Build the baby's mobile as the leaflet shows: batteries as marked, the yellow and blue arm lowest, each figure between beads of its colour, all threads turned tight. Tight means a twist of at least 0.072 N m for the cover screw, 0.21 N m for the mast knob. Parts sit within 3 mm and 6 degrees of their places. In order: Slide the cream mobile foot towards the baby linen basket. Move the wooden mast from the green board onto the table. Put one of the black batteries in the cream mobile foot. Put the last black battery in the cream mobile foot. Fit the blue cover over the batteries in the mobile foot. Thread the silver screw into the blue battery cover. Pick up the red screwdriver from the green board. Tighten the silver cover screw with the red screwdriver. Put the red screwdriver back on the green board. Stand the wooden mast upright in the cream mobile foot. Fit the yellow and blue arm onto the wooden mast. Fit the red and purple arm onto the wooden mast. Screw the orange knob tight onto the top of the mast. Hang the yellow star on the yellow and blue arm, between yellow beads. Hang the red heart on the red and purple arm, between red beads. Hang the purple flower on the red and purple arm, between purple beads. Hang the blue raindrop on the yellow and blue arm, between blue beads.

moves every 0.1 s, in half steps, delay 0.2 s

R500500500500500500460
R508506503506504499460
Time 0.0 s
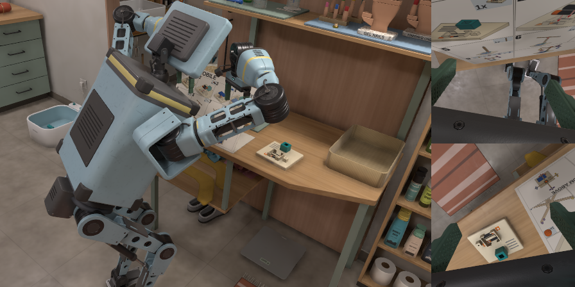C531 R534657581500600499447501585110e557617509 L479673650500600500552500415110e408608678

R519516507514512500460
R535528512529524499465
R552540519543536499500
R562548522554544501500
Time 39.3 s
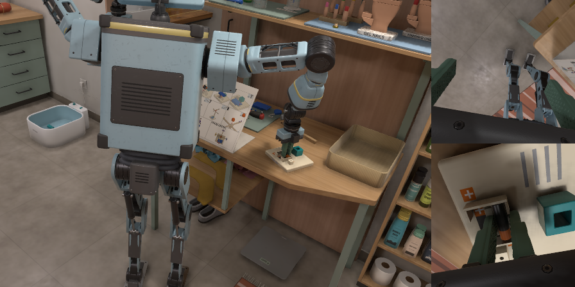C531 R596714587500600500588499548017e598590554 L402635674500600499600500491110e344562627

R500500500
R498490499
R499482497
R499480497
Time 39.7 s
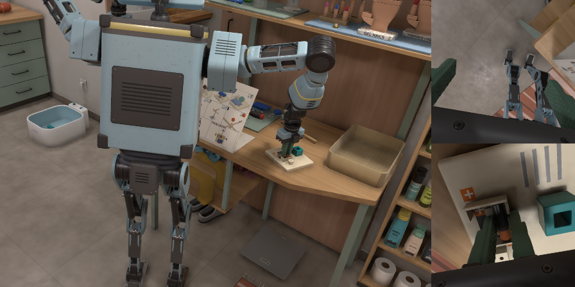C531 R596714587500600500588500548018e598590554 L402635674500600499600500491110e344562627

hold
R500496500
hold
R500500500500500500496
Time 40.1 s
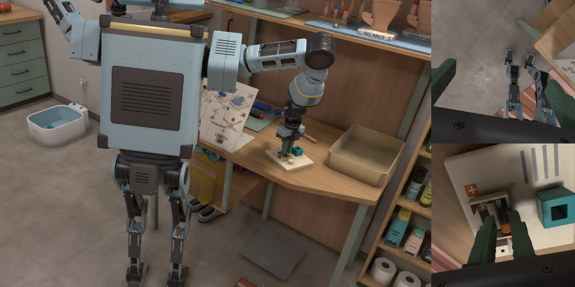C531 R595711587500600500588500548018e597587553 L402635674500600500600500491110e344562627

hold
R500500500500500500496
R500500500
R500500500500500500497
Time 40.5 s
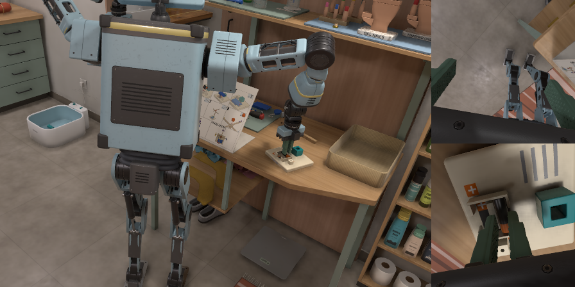C531 R595711587500600500588500548009e597587553 L402635674500600500600500491110e344562627

hold
R500500500500500500497
hold
hold
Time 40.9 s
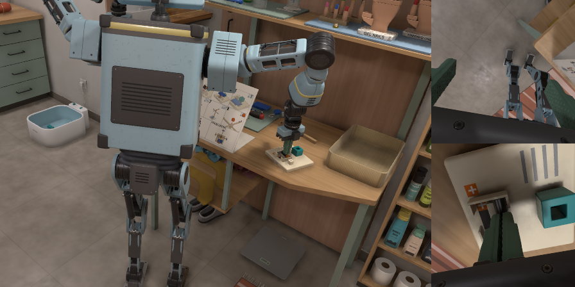C531 R595711587500600500588500548000e597587553 L402635674500600499600500491110e344562627

hold
R500504500
R500508500
R500512500
R500514500
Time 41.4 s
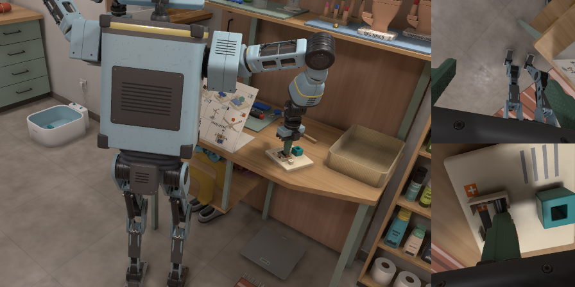C531 R595712587500600500588500548000e597587553 L402635674500600499600500491110e344562627

R500520500
R500524500
R502524501
R502526501
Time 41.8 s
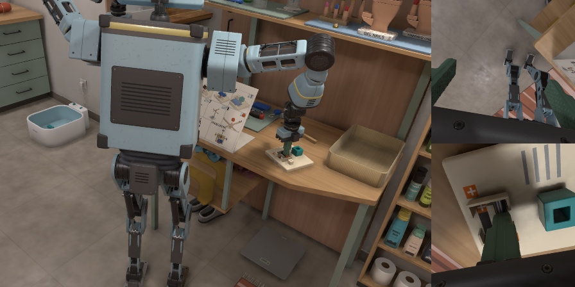C531 R595713587501600500588499548000e598588553 L401635674500600499600500491110e344562627

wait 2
R502518501
R502508501
R501486503503500502500
R497464508508498503500
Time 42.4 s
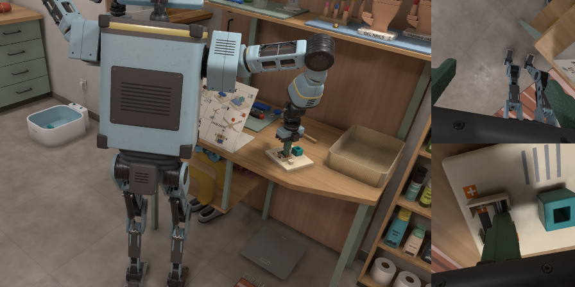C531 R595713587501600500588499548000e598588553 L401635674500600499600500491110e344562627

R492452521521496501500e474462467
R485458538535496501527
R482478559544498502500
R480496573548500502500e493538448
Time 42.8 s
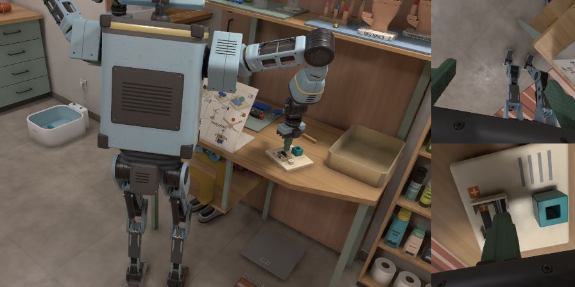C531 R594705591500599511587495549000e593582548 L402635674500600500600500491110e344562627

R479508582547502504500e499568445
R480514589540506504500e505590454
R482518593531508503500e511600471
R483520603521508504500e522594507
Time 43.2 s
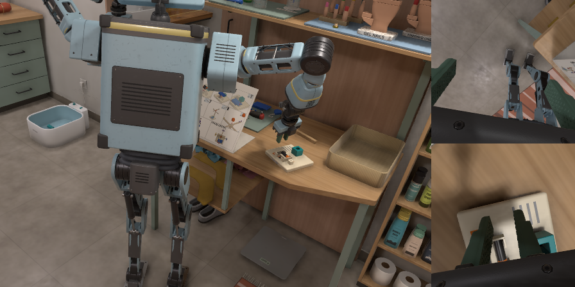C531 R590704604498591541587481545027e592590539 L402635674500600499600500491110e344562627

R483520610513508506500
R483516614504504509500
R479510612493500512500
R472502605484494514500
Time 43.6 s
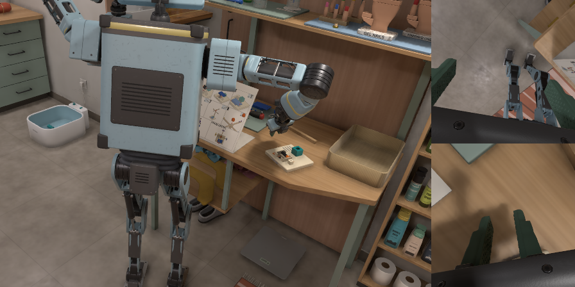C531 R587708626498583556590477536027e596610540 L402635674500600499600500491110e344562627

R463494597478488512500
R449484588476480508500
R434474579472472504500
R421466561469466492500
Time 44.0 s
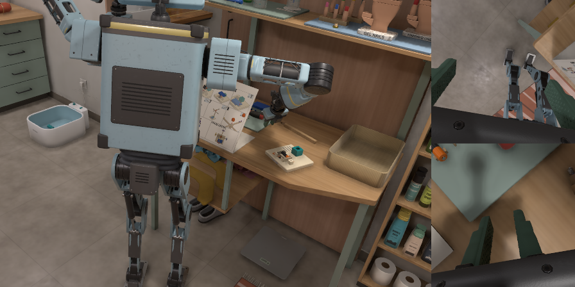C531 R579709651487589544589491544027e605616569 L402635674500600500600500491110e344562627

R414462547470460484500
R416468532468460475500
R423476525469462471500e473514625
R443484519474470474500
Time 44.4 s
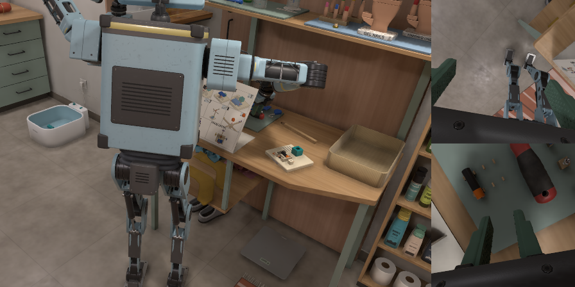C531 R562702663485597520574498568027e604622592 L402635674500600500600500491110e344562627

R465492511481480481500
R485498502489490491500
R496500500
hold
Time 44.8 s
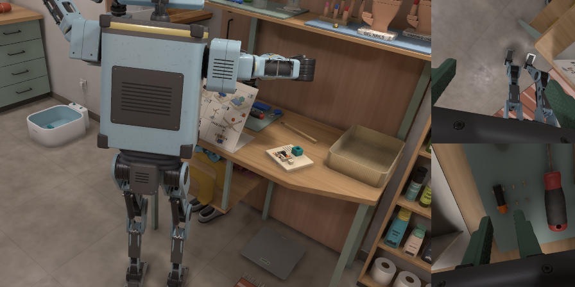C531 R552699667499600502559499581027e599623607 L402635674500600499600500491110e344562627

hold
R500516500
R500532500
R501550498
